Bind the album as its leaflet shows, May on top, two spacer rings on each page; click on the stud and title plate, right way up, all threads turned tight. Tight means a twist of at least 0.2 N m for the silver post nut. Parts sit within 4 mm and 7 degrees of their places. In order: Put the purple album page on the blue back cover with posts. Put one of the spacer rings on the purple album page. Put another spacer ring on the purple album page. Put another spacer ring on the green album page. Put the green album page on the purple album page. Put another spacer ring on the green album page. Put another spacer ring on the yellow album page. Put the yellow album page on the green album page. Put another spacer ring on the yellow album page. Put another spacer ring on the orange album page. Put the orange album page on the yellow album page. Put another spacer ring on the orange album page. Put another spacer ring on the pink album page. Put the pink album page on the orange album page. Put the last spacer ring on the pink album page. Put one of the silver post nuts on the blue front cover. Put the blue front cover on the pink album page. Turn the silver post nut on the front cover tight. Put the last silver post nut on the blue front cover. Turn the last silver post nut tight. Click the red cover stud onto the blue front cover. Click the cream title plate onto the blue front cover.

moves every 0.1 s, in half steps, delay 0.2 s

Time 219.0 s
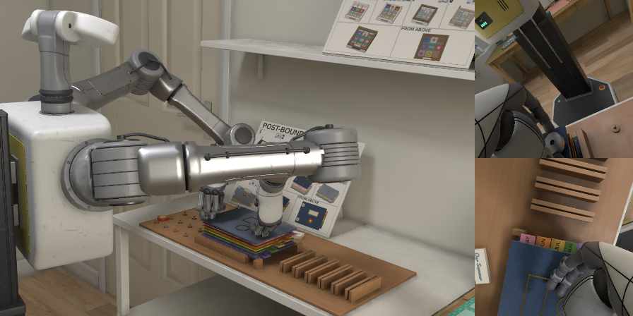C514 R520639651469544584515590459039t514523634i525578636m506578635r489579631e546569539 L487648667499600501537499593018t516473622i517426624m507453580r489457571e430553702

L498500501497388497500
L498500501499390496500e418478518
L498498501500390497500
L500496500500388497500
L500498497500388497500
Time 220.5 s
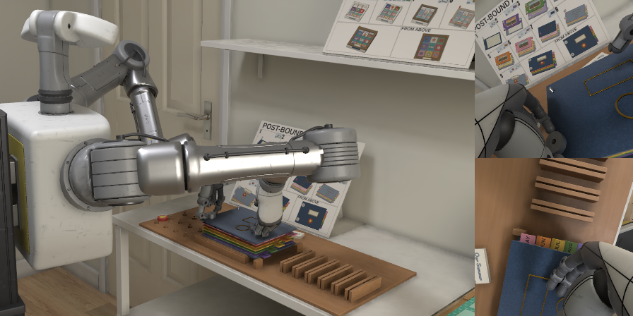C514 R520639651469544584515590459039t514523634i525578636m506578635r489579631e546569539 L486648668502600498465499406018t516473622i517426624m507453580r489457571e429549701

L499496496504432505500
L500498497503474503500
Rm500524501
hold
Lt500499500i500502500
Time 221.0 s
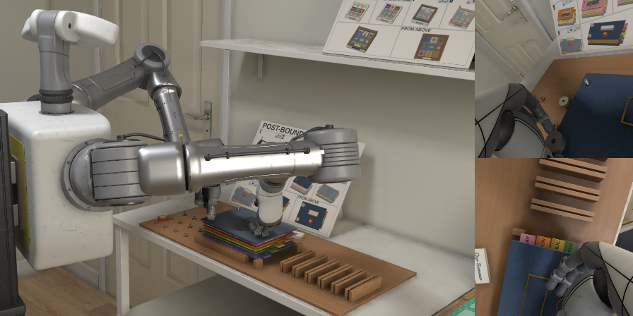C514 R520639651469544584515590459039t514523634i525578636m507579636r489579631e546569539 L486648667501600499516499401018t516473622i517426624m507453580r489457571e440549695

L500498500501502502500t501495500i501505500
L500498500503502503500i501505500
L500498500t501495500i501505500
Lt500499500i500501500
L500498500500502500500t500497499i500504498m500500499
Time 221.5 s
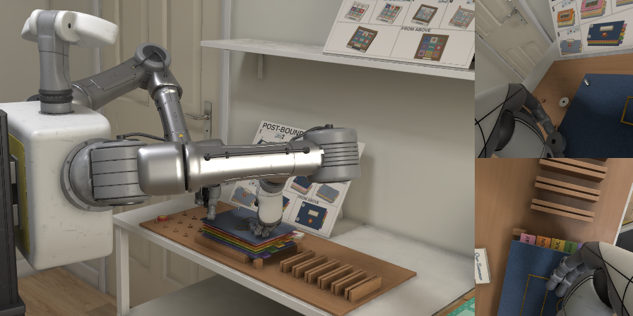C514 R520639651469544584515590459039t514523634i525578636m506578636r489579631e546569539 L486648667499600501514501401012t516469622i518430624m507453580r489457571e441549695

Lt501493498i501507497m500500497r500500497
L500500500500506500500t501491497i502509496m500500496
L500500500500512500500t501491498r500500497
L500498500500532500500t500491498i501509497m500500497r500500497e484494509
L500498500500554500500t501491498m500500497r500500497
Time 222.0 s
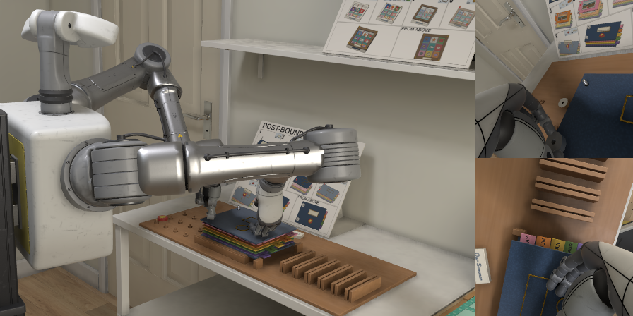C514 R520639651469544584515590459039t514523634i525578636m506578636r489579631e546569539 L486648667499600501509501400010t517468622i519431623m507453576r489457568e440549695

L501498502498580501500t501491497m500500497r500500497
Rm501523501 L501500502497600500500t501491497m500500497r500499497e417500542
L500500500499608498500
L500498500499610498500t501491498m500500497r500499497e389502542
L500500500497610500500
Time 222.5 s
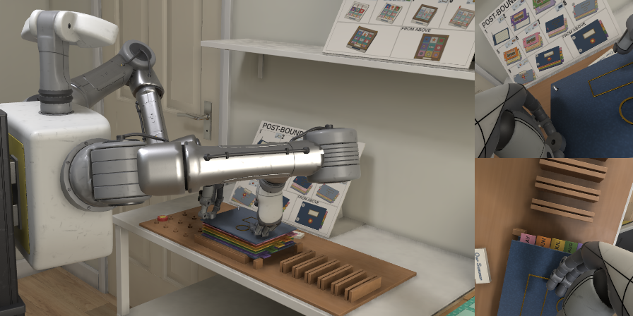C514 R520639651469544584515590459039t514523634i525578636m507578635r489579631e546569539 L487648668499600501436500423010t517468622i518432624m507453572r489456563e423548704

L499500498497610500500t501491497m500499497r500499498
L499500498497610500500
Rm500524502 L500500500496610501500
L502500499496610501500t500492498m500499499r500499499
L502498499494610500500
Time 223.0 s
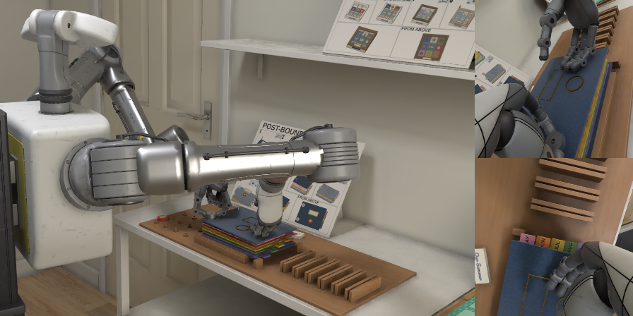C514 R520639651469544584515590459039t514523634i525578636m507578635r489579631e546569539 L487648668499600502401498516010t517467622i518431624m507452568r489454561e403544708

L502498499496610501500e582456464
L502498499498610501500t500492498e583492474
L500498497498610504500t500491497e575530489
L499500498498610504500t500491497e567556498
L499500498498610504500t500491497e564572501
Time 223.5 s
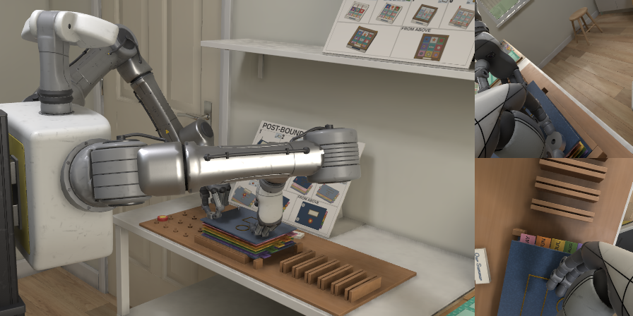C514 R520639651469544584515590459039t514523634i525578636m506578636r489579631e546569539 L488647667501600501465500594011t517468622i518431624m507451568r489454560e419539702

L499500498501610504500t500492498e566570494
L499500498501608504500t500492498i502510496
L499500498501608504500t500492498
L499500498501608504500t500492498
L499500498500608503500t500492498e576496448
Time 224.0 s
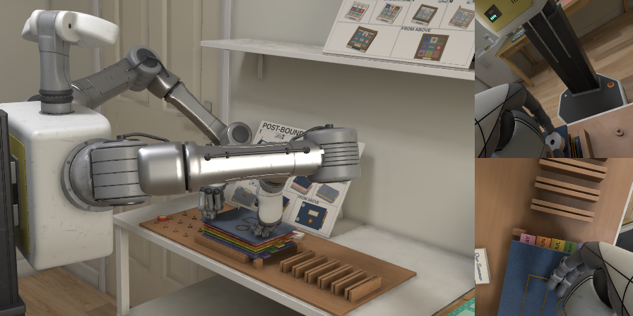C514 R520639651469544584515590459039t514523634i525578636m506578636r489579631e546569539 L487648667501600500564500577010t517467622i518431624m507451568r489454560e437551698

L499500498501608502500t500492498
L499500498501610502500t500492497
L497500500501610502500t500492497e542472454
L497500500501608502500t500491497i501509496
L497500500501608502500t500491498
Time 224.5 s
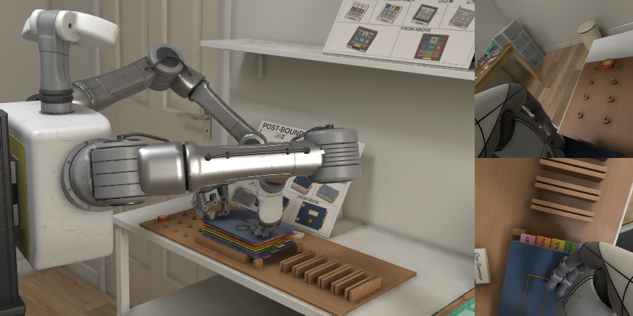C514 R520639651469544584515590459039t514523634i525578636m506578636r489579631e546569539 L487648667500600499599500483011t517468622i518432624m507451568r489454560e451546686

L498498501501608502500t500491498i501508497
L498498501501608502500t500491498e502460477
Rm501523501 L500500500500608500500t500491498
L498500501500608500500t500491498
L498498501500608500500t500491498e471462503
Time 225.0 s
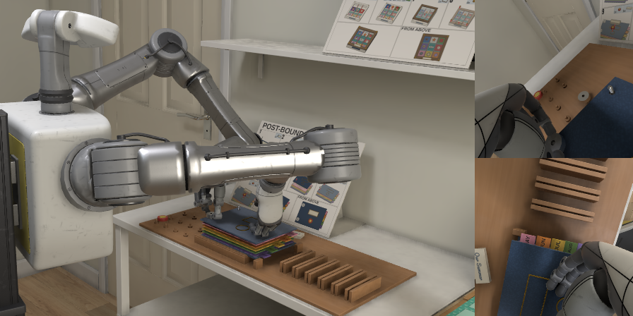C514 R520639651469544584515590459039t514523634i525578636m507578636r489579631e546569539 L487648667499600500535500406011t517468622i518432624m507451568r489454560e452535680

L498498501500608500500t500491498
L497500500500602500500t500491498e441488542
L497500500499566498500t500491497
Lt500491497e477506522
Lt500492497
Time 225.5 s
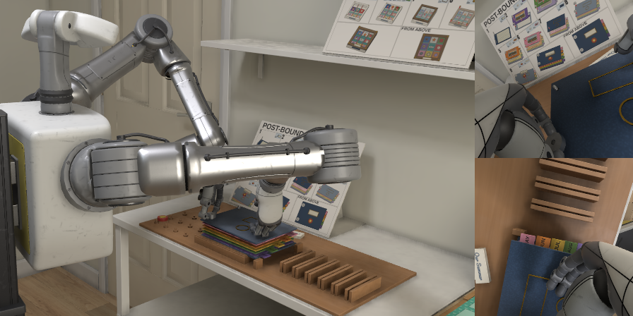C514 R520639651469544584515590459039t514523634i525578636m507578635r489579631e546569539 L486648667499600501447500415010t517468622i518432624m507451568r489454560e441529685

Lt500492498
Rm500524502 Lt500493498i501507497
L499500498500496500500t500497500i501503499
L500500500500490500500t500501500i500499500
L500500500500470500500
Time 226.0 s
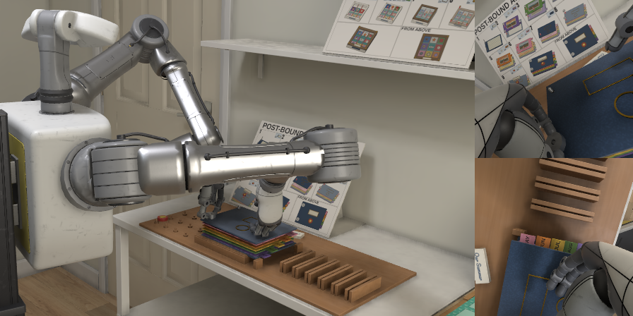C514 R520639651469544584515590459039t514523634i525578636m506578636r489579631e546569539 L487648667499600501447500415011t517468622i518431624m507451568r489454560e441529686

L499500498500444500500t500501500
L500500497500420500500t500501500i500499500
L502500499500400500500t500503500i500497500
L500500497500390500500t499504500i499496500e539542488
L500500497502388499500
